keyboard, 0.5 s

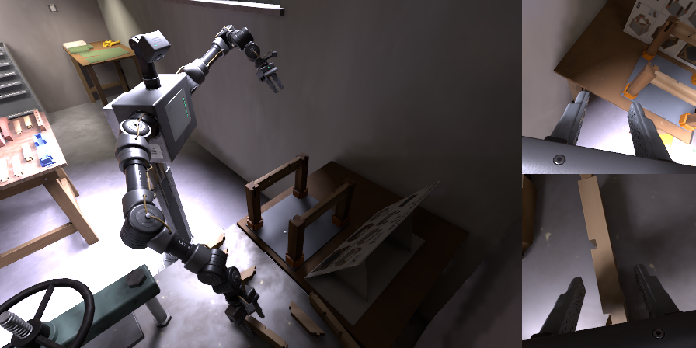R -58 950 368, 39 88 -28, -57 0 -82, 57. L 68 485 1277, 58 73 -36, -53 0 -85, 45. Base. Camera 1801, -3 63 78, 100 4 0

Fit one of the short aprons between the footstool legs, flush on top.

R> d5 f11 s4
